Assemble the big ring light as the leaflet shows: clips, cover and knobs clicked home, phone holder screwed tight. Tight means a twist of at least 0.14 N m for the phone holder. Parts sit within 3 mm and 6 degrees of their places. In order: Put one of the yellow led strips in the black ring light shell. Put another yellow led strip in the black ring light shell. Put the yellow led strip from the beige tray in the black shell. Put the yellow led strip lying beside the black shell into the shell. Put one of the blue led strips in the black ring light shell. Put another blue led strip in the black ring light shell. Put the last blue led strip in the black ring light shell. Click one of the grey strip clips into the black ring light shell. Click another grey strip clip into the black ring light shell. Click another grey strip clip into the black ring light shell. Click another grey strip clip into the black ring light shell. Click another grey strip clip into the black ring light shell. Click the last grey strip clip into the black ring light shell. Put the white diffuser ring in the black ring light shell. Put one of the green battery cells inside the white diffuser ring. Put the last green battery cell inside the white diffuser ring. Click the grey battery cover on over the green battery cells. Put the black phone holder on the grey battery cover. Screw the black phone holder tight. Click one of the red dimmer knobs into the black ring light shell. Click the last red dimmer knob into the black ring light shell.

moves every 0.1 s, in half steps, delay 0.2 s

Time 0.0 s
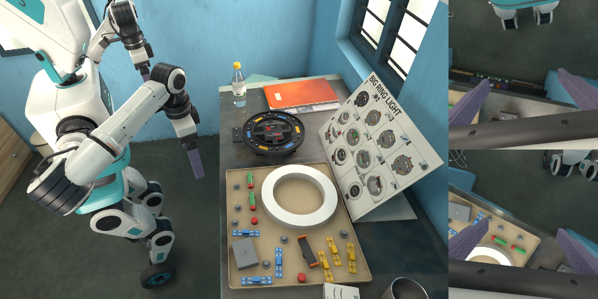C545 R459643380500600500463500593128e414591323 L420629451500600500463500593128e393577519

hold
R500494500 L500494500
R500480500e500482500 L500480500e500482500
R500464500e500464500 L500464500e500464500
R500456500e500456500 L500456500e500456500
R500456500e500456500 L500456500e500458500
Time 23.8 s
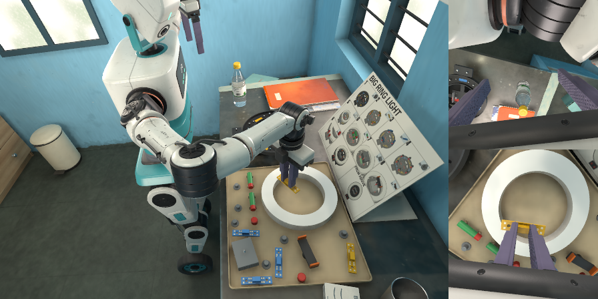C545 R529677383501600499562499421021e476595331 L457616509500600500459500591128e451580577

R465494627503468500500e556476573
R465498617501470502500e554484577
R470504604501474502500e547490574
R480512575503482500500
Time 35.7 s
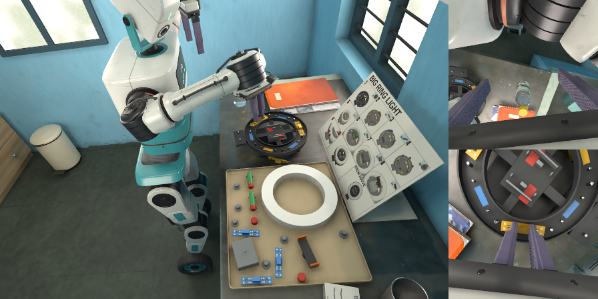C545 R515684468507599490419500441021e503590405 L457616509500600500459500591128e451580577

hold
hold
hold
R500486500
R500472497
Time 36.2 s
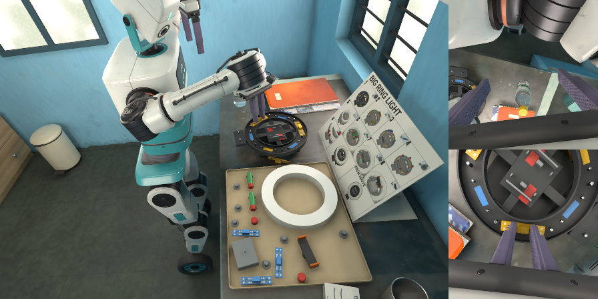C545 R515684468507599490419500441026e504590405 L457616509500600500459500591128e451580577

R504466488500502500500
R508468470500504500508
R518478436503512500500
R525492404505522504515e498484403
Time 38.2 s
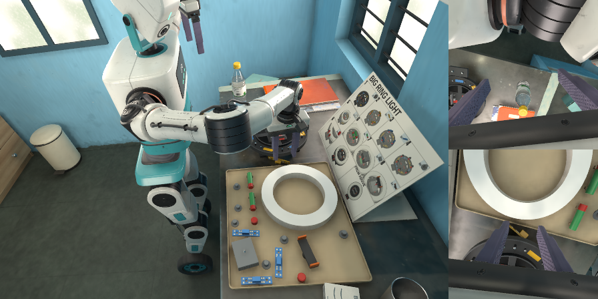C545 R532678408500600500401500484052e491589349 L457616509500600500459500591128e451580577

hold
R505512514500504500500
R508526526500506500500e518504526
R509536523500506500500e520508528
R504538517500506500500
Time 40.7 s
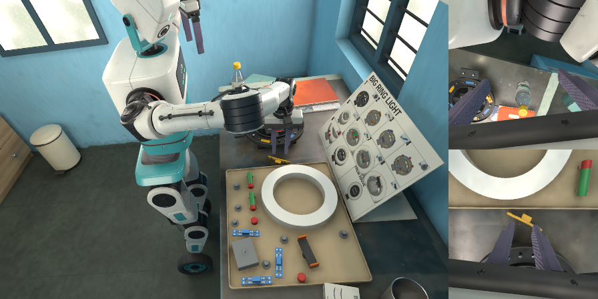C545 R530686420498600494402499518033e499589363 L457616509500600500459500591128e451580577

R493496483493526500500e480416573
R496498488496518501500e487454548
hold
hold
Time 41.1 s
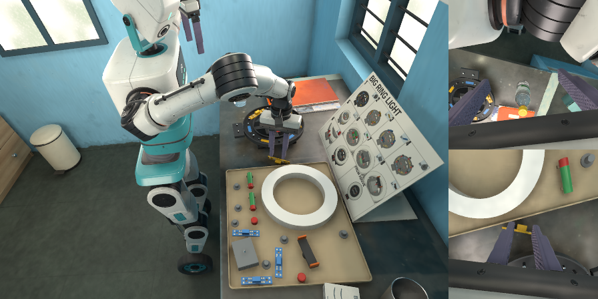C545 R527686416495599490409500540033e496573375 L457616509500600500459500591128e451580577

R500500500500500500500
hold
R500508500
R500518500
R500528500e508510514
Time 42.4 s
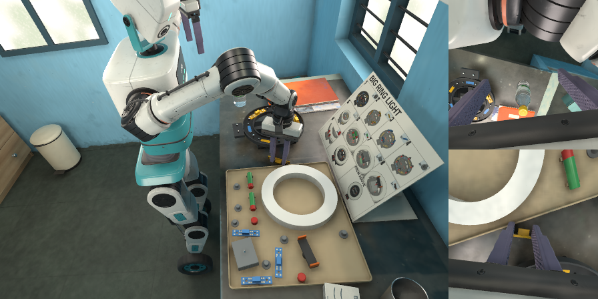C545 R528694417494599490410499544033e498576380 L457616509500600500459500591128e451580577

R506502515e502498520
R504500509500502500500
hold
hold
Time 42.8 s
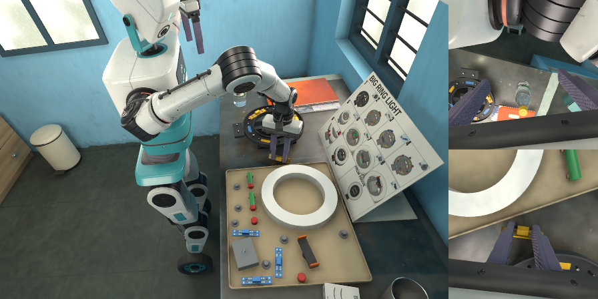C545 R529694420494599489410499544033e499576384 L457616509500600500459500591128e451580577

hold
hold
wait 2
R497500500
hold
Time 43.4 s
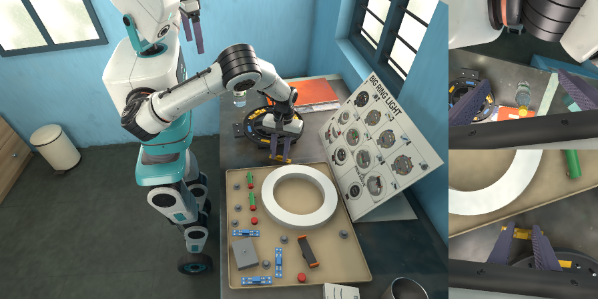C545 R529694420494599489410500545033e499576385 L457616509500600500459500591128e451580577

R500500500
hold
R499496498
R497482495
R495468493500500500503
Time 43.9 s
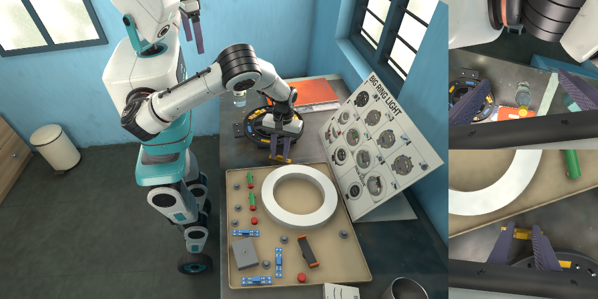C545 R529694420494599489410500545033e499576385 L457616509500600500459500591128e451580577

R497462495
R499464498500496500495
R502472499500484500500
R502482499500470500500
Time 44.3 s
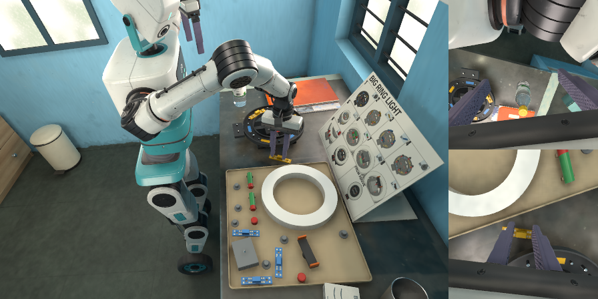C545 R528688419494599489410500545033e496572382 L457616509500600500459500591128e451580577

R502490499500452500500
R500494500500438500500e503514473
R501496502500434500500e509532454
R503496500500434500500e511544446
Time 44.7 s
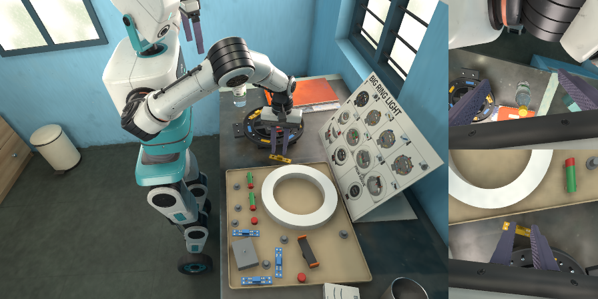C545 R529684419497599489403500523028e495570380 L457616509500600500459500591128e451580577

R503496498500436500500e508548445
R502496499499436498500
R503496500499434498500
R502496503500434500500
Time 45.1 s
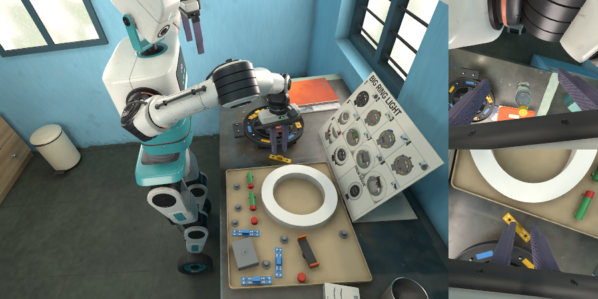C545 R529683419503599489404500473028e497578369 L457616509500600500459500591128e451580577

R502496503501434502500
R501494502500434500500
R501494502500436500500
R500494503500434500500
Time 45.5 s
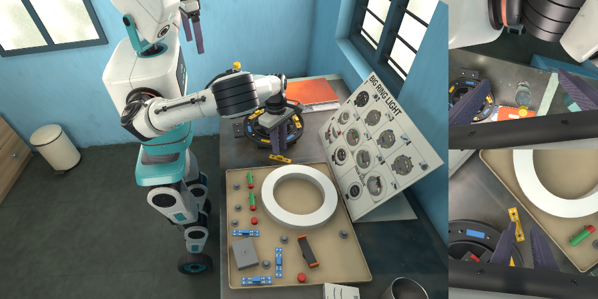C545 R530682419508599492429500430028e496580364 L457616509500600500459500591128e451580577

R501496502500434500500
R501496502500434500500
R502496503500434500500
R501498504500434500500
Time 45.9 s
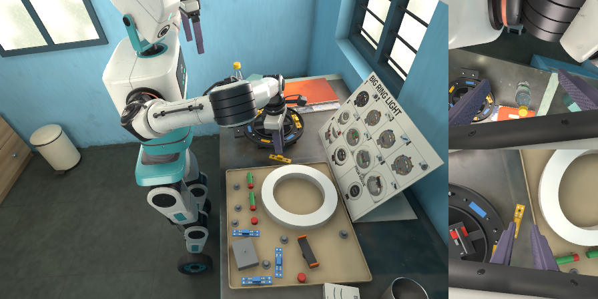C545 R530680420512599496472500404028e495582360 L457616509500600500459500591128e451580577

R501502504500434500500
R501504504500434500500
R501504504500436500500e498510490
R502504506500434500500
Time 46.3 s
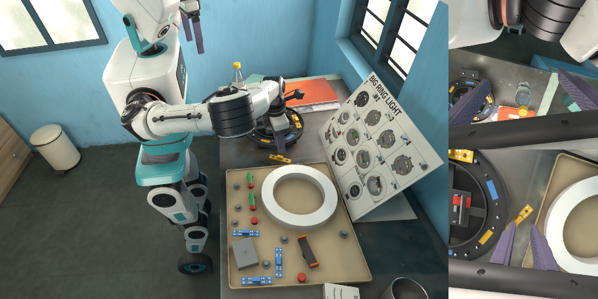C545 R530680421512599502522500402028e494585355 L457616509500600500459500591128e451580577

R501504504500434500500
R500504503500434500500
R500504503500434500500
R498502504500444500500
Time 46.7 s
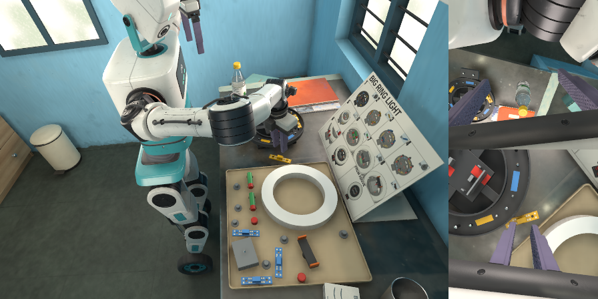C545 R530681422509599508566500425028e493588353 L457616509500600500459500591128e451580577

R498502501500470500500
hold
hold
R501518502e503500505
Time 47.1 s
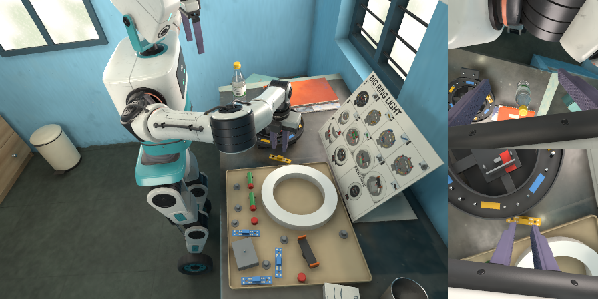C545 R530682422506599511590500456028e494591352 L457616509500600500459500591128e451580577

R501538502
R501550502
R502554499
R502546499
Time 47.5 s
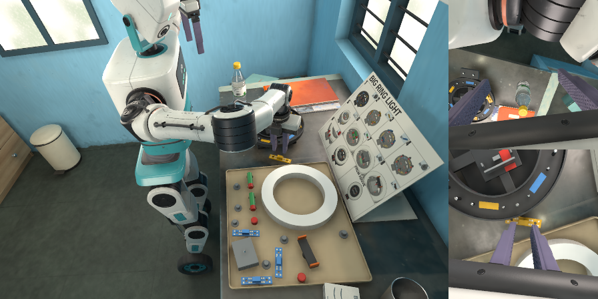C545 R530686422505599511590500456028e494592353 L457616509500600500459500591128e451580577

R500532500
R500516500
hold
R500500500
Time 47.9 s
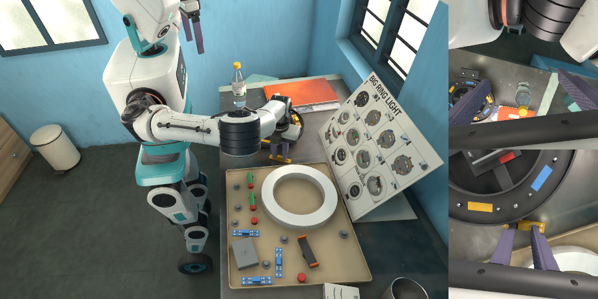C545 R530695422505599510590500456028e497597354 L457616509500600500459500591128e451580577

R500500500500500500472
hold
hold
hold
hold
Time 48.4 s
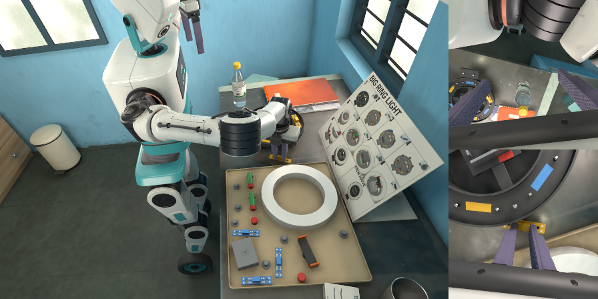C545 R530696422505599511590500456021e497597354 L457616509500600500459500591128e451580577

hold
R498492494
R500482486
R502476482
R502472482
R501460487
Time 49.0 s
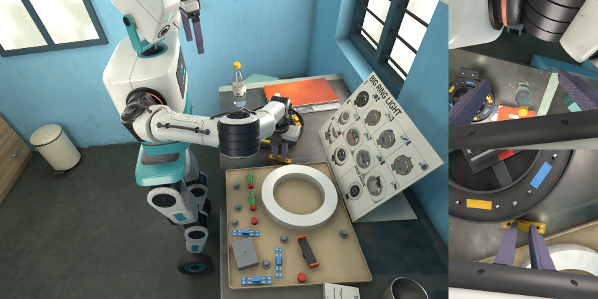C545 R530694421506599511590500455021e496597352 L457616509500600500459500591128e451580577

R499450496
R499448498e489472495
R496452505e492474499
R482454527501498502500e498474511
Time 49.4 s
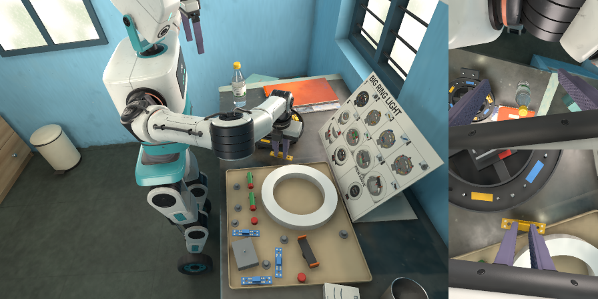C545 R531686418506599511590500455021e492593349 L457616509500600500459500591128e451580577

R465460551501496502500
R455482568498496501500
R453504572500496500500
R463512558
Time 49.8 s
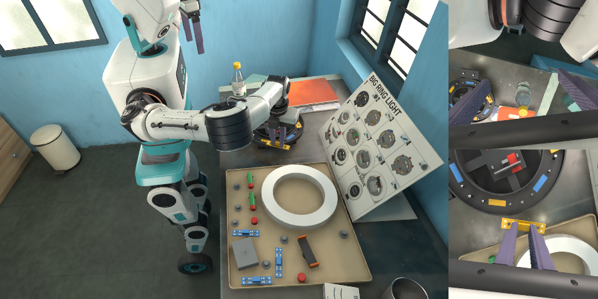C545 R527676424505599511590500457021e492587351 L457616509500600500459500591128e451580577

R475508537500498500500
R487504516
R496502505
R500502500503500500500
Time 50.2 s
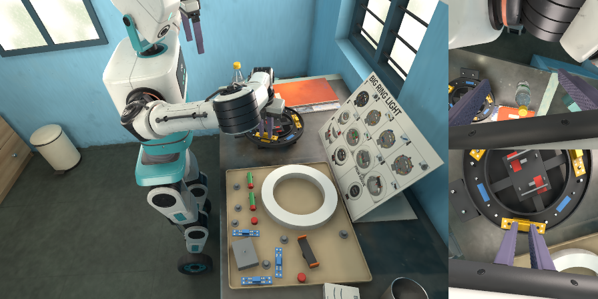C545 R518677436505599510591500459021e496586360 L457616509500600500459500591128e451580577

hold
hold
hold
hold
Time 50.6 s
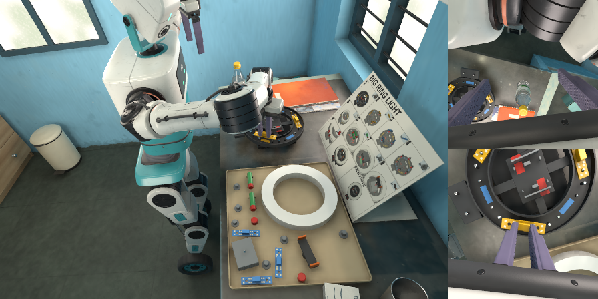C545 R518677437505599511591500459021e496586360 L457616509500600500459500591128e451580577

hold
R503498500
hold
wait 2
R500512500
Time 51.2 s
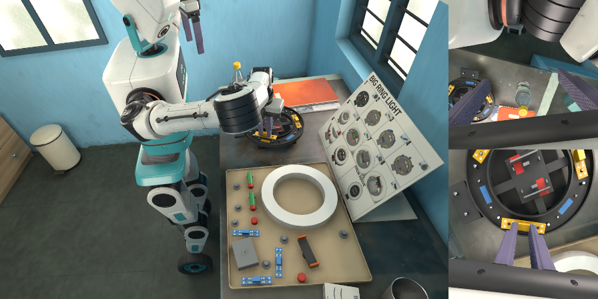C545 R518677437505599511591500459021e496586360 L457616509500600500459500591128e451580577

R497524500
R499524498
R500518500499498498500
R500516500
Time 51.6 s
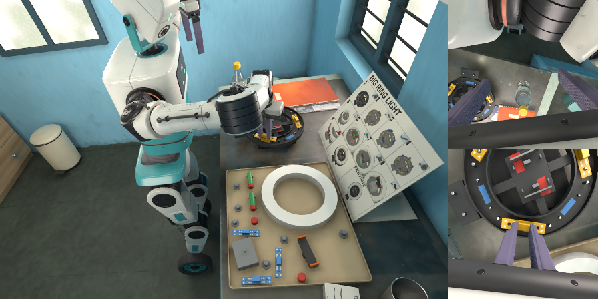C545 R518680437505599511591500459021e497587361 L457616509500600500459500591128e451580577

R500516500500500500500
R500510500
hold
hold
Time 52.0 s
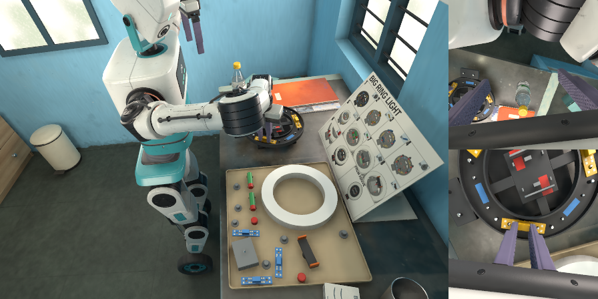C545 R518684437505599511591500459021e498589361 L457616509500600500459500591128e451580577

R500502500500500500515
R500502500500500500505
hold
hold
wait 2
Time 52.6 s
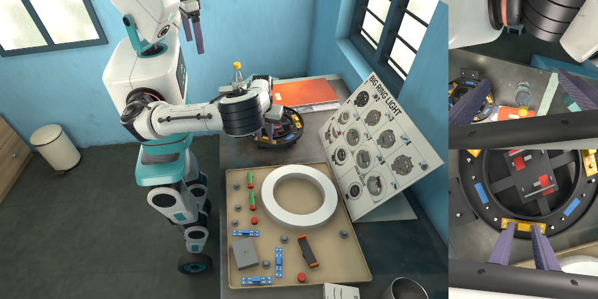C545 R518684437505599511591500459026e498589361 L457616509500600500459500591128e451580577

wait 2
R500484500
R499468498e492480499
R498464490
R494470477
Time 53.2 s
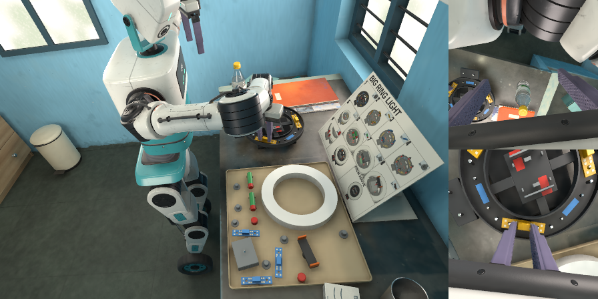C545 R518682437505599511591500459026e498589361 L457616509500600500459500591128e451580577

R486484449498496501500
R477500418497490502500
R472512397497488502500
R468518388494488502504e437516414
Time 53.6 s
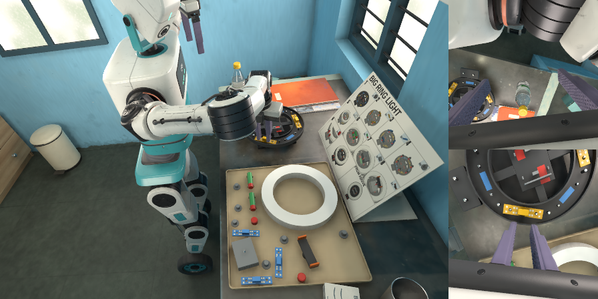C545 R516676428505599510592500462026e494586355 L457616509500600500459500591128e451580577

R467520386494488502500e427518417
R467520386494488502500e420536417
R467520384495486503500e409556419
R467520384494486502500e402560430
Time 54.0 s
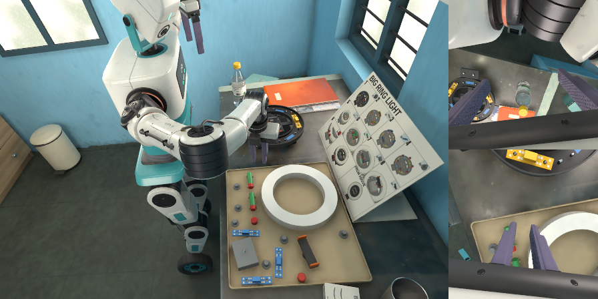C545 R509680404503600508595500470026e480590336 L457616509500600500459500591128e451580577

R467520384494488502500e395564441
R467518384492488503500
R467520384492488503500
R470520387493488500503
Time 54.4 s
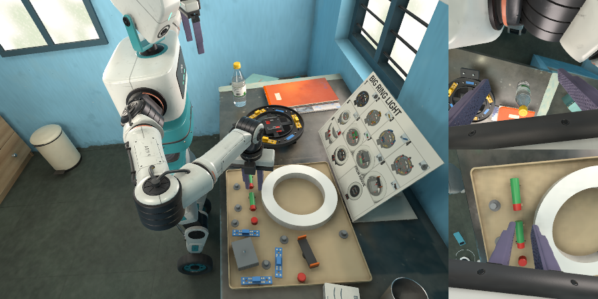C545 R502684379501600506598500480030e457603319 L457616509500600500459500591128e451580577

R473518395493488500500
R476514410494490502500
R483510434494494502495
R489508456496496501500
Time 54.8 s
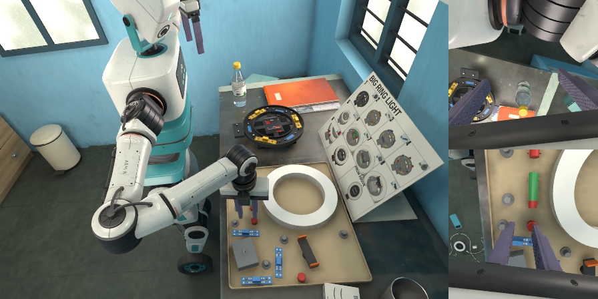C545 R495688355501600502599500489033e434614314 L457616509500600500459500591128e451580577

R496504476
R499500491498500501505
hold
hold
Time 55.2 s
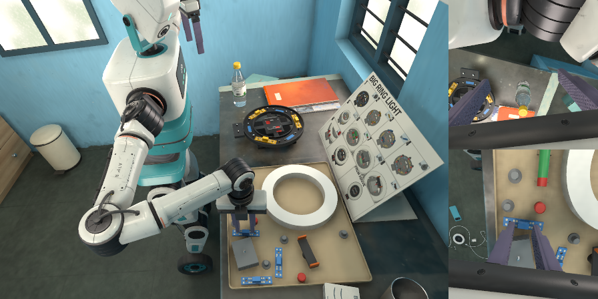C545 R493690347500600500600500492027e426618314 L457616509500600500459500591128e451580577

hold
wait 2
R501512502
R500524503
R500526503
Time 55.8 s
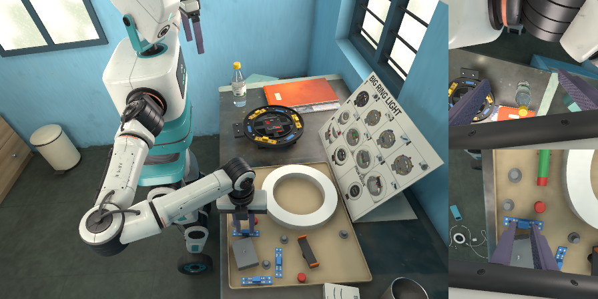C545 R493690347500600500600500492028e426617314 L457616509500600500459500591128e451580577

R500520500
R500512500
hold
hold
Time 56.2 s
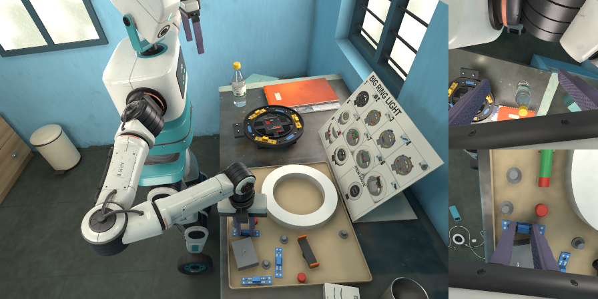C545 R493695348500600500600500492028e427617314 L457616509500600500459500591128e451580577

R500500500500500500472
hold
hold
hold
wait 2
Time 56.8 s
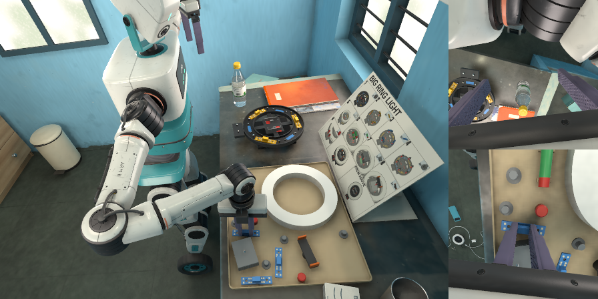C545 R493695348500600500600500492021e427617314 L457616509500600500459500591128e451580577

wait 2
R500476500
R503452508
R511434534500502500500
R522430563500506500500
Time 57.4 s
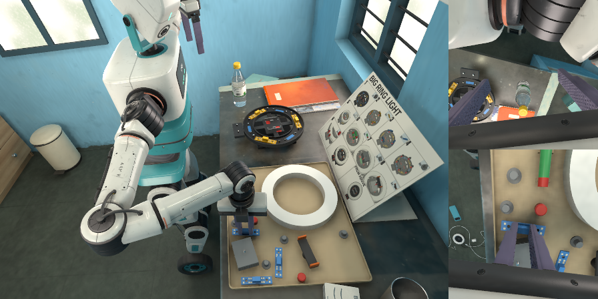C545 R494691348500600500600500492021e427617314 L457616509500600500459500591128e451580577

R534450594500508500500
R540478616501508502500
R542492627501508502500e636438534
R544494628502510499500e632436549
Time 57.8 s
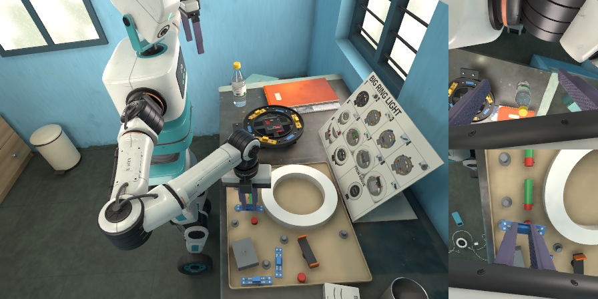C545 R499679364500600499599500487021e439612314 L457616509500600500459500591128e451580577

R545494627502510499500
R544496628504508499500
R544496628503508498500
R545494627503510498500e597474600
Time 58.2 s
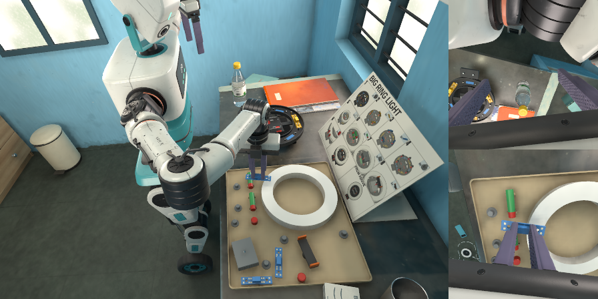C545 R508678392499600499598500480021e469598326 L457616509500600500459500591128e451580577

R545494627502510499500e587476610
R546496629502510499500e576486615
R546496629502508499500
R546494629503508498500
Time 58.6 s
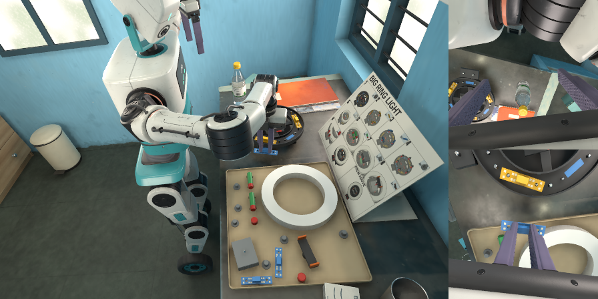C545 R517677420499600499596500473021e492592348 L457616509500600500459500591128e451580577

R545496627503510498500
R547496626503510498500
R547496626503508498500
R547496626500508497500
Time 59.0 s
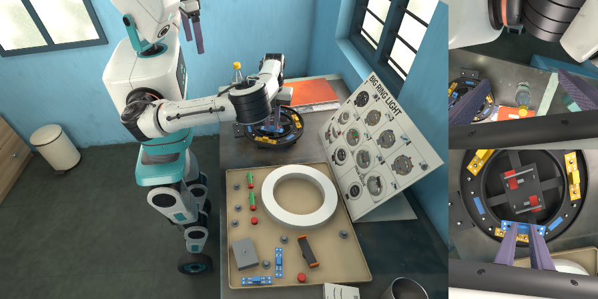C545 R527676448499600499594501467021e504593375 L457616509500600500459500591128e451580577

R544498615500508497500
R540506602502508496500
R532514573
R520518542502502496500
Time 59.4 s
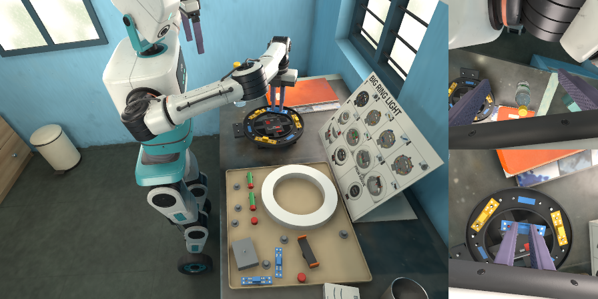C545 R535675474499600499592501461021e505597404 L457616509500600500459500591128e451580577

R513512518
hold
hold
hold
